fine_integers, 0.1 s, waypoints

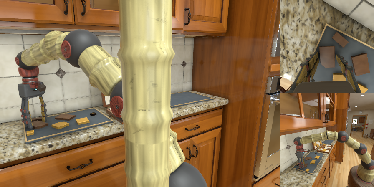R 766 -1 35, 1 0 -100, 19 -98 0, 64. Base. Camera -121 322 351, 61 -76 -23, -78 -63 -2
76560,-101,3493,-31269,-2925,-124,6447,0,0,0

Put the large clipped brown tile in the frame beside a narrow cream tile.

76524,-142,3531,-31269,-2926,-129,5142,21,43,2
